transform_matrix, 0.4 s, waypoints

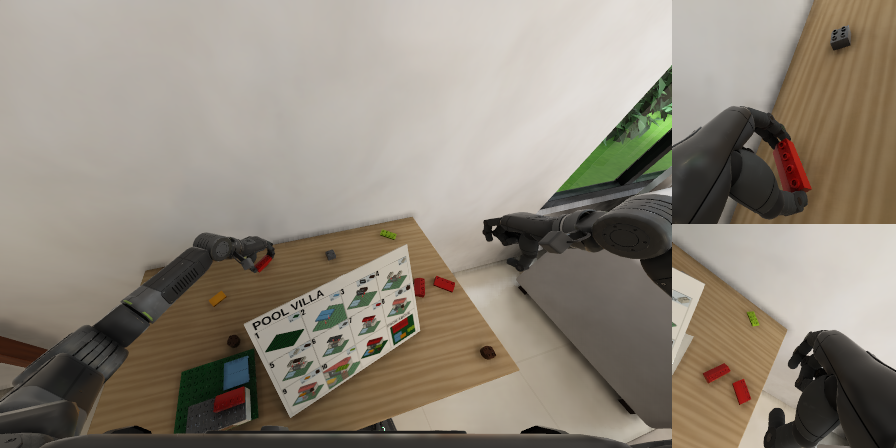R 373 -370 310, 0 1 -100, 97 26 0, 32, tips 15 14 108, 15 80 110, 6 43 74, -10 40 66, -21 39 59. L 515 260 54, 0 0 -100, -85 53 0, 58, tips 15 -9 124, 23 -82 125, 6 -83 125, -10 -41 57, -21 -40 52. Base. Head 0 47. Camera 71 -1 728, 68 0 -73, 0 -100 0
right matrix: -0.258 0.966 0.003 0.373 0.966 0.258 0.007 -0.370 0.006 0.005 -1.000 0.310; gripper: 0.032; thumb: 0.015 0.014 0.108; index: 0.015 0.080 0.110; middle: 0.006 0.043 0.074; ring: -0.010 0.040 0.066; little: -0.021 0.039 0.059
left matrix: -0.532 -0.847 0.000 0.515 -0.847 0.532 -0.003 0.260 0.002 -0.001 -1.000 0.054; gripper: 0.058; thumb: 0.015 -0.009 0.124; index: 0.023 -0.082 0.125; middle: 0.006 -0.083 0.125; ring: -0.010 -0.041 0.057; little: -0.021 -0.040 0.052
base: 0.000 0.000 0.000
head: 0.000 0.820

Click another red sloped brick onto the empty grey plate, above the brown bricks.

right matrix: -0.258 0.966 0.003 0.373 0.966 0.258 0.007 -0.369 0.006 0.005 -1.000 0.310; gripper: 0.033; index: 0.015 0.079 0.110; middle: 0.006 0.044 0.074; little: -0.021 0.039 0.060
left matrix: -0.532 -0.847 -0.002 0.515 -0.847 0.532 -0.004 0.260 0.005 0.000 -1.000 0.079; gripper: 0.043; thumb: 0.016 -0.031 0.122; index: 0.023 -0.071 0.124; middle: 0.006 -0.073 0.123; ring: -0.010 -0.043 0.056; little: -0.021 -0.041 0.051
